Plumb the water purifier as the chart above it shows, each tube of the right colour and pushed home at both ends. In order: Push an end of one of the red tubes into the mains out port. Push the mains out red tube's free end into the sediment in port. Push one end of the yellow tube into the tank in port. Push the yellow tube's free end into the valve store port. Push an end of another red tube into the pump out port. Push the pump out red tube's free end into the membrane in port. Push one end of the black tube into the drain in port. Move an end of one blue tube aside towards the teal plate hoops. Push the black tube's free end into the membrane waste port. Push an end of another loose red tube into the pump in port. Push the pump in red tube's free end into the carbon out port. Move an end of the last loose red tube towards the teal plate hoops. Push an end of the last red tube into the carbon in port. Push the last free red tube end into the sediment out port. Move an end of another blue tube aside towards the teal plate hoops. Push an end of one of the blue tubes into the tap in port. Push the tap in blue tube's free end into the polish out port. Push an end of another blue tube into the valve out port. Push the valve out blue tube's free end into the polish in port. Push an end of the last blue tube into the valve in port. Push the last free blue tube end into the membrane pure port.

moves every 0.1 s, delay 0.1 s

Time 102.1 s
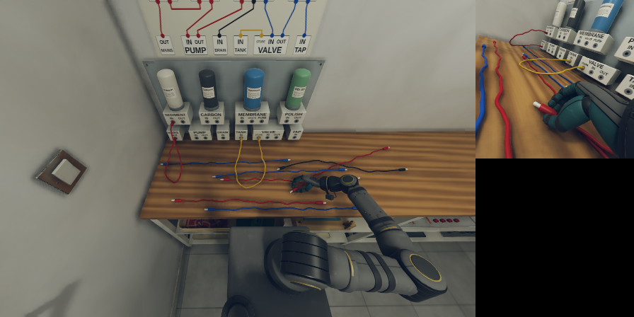C552 R574674341452586486441480578017t514528603i520557605m505557606e607617255 E500552

Rt498499502i500495500m500494500
Rt499500501i500495500
Rt499501501i500494500m500494500
Rt499501499i500497499m500497498
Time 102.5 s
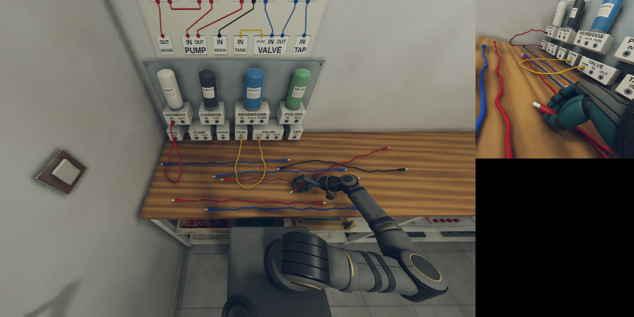C552 R574674341452587486441480578012t514529604i520554606m506553606e607617255 E500552

Rt500509497i499494498m499494497
Rt501517493i498491496m499491495
Rt501518492i498490496m499490495
Rt501518493
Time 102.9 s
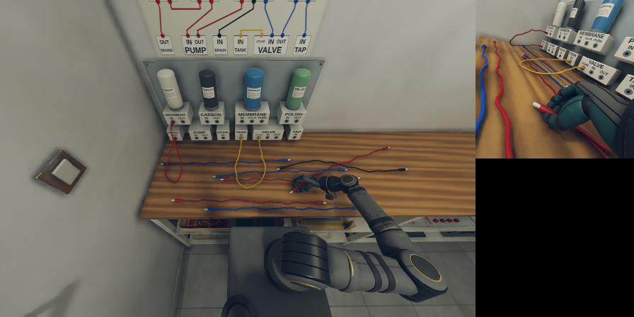C552 R574674341452586486441480578009t514530603i520552605m505552605e607617255 E500552

hold
hold
hold
R498493501
R495484503499502500500
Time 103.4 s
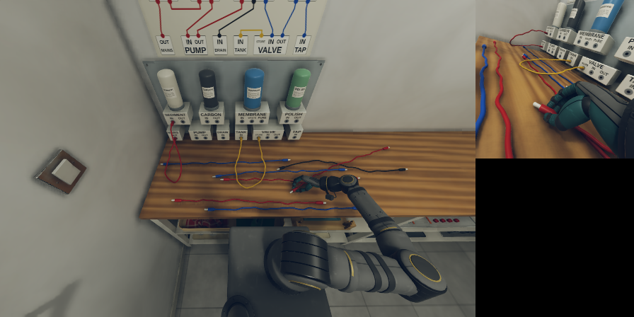C552 R574674341452586486441479578009t514531603i520552605m505552605e607617255 E500552

R488474508499507500500t500514495i499492498m500492497
R482469513498513500500t500511496i499494498m500493498
R476468517498517500500
R474468518498519500500
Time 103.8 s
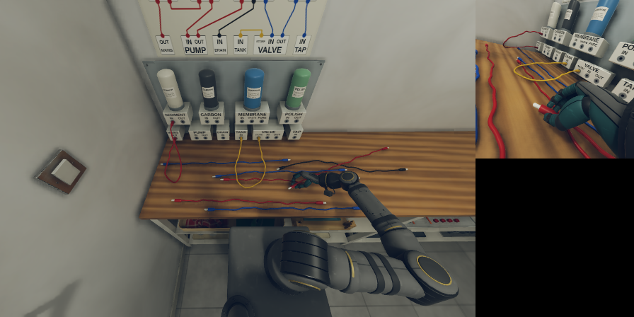C552 R570666344451586489448481583009t514530603i520552605m505552605e607611254 E500552

R473468519498519500500t501514495i499493498m500492496
R473468518497520500500t501516494i499492498m500491496
R473468519497520500500t501518492i499491497m500490495
R473469518497520500500
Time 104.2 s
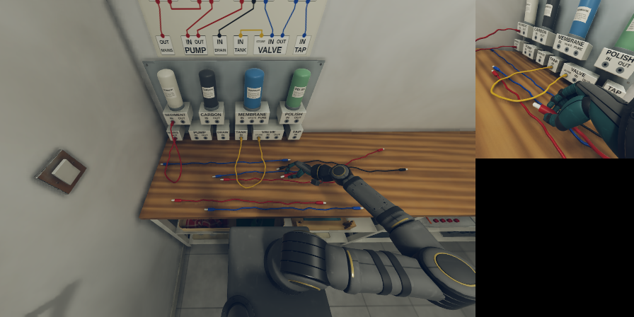C552 R560654351450586498470484594009t514530604i520552605m505552605e606597254 E500552

R474471517498518500500t501518493
R477475515498516500500
R481480513499513500500
R487485510499510500500
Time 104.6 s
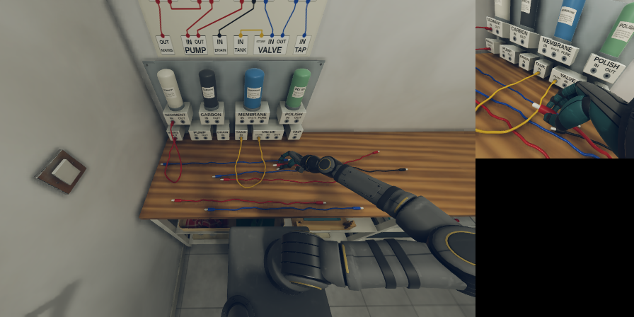C552 R551643357451587507493488599009t514530603i520551605m506552605e598575260 E500552

R492491506
hold
hold
Rt501512496i499495499m499493497
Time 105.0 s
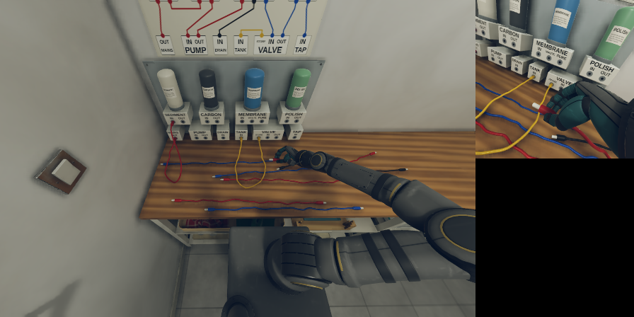C552 R547639360452587511501489599009t514530604i520551605m506552605e592567263 E500552

hold
B500501500
B500509500
B500523500
